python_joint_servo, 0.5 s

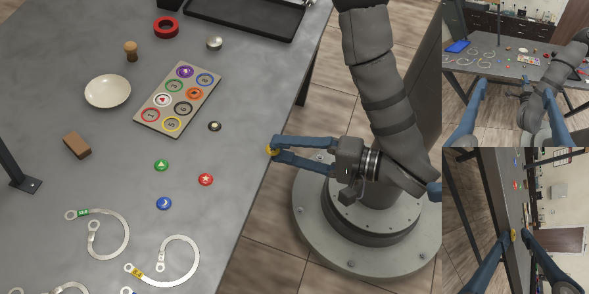R joints 61 -21 -138 53 118 -154 131, 480 -66 9, 47 -85 -23, 12 -20 97, 26. L joints 35 83 -59 131 116 -21 140, 430 184 232, 41 -79 -46, -88 -47 1, 124. Camera 920 270 776, -37 -44 -82, -77 63 1
right.servo_j([1.059, -0.371, -2.414, 0.920, 2.057, -2.694, 2.283])
right.gripper.move(0.026)
left.servo_j([0.616, 1.450, -1.037, 2.287, 2.028, -0.375, 2.438])
left.gripper.move(0.124)

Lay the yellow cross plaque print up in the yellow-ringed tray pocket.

right.servo_j([1.063, -0.368, -2.415, 0.924, 2.057, -2.696, 2.285])
right.gripper.move(0.006)
left.servo_j([0.616, 1.449, -1.037, 2.286, 2.028, -0.375, 2.438])
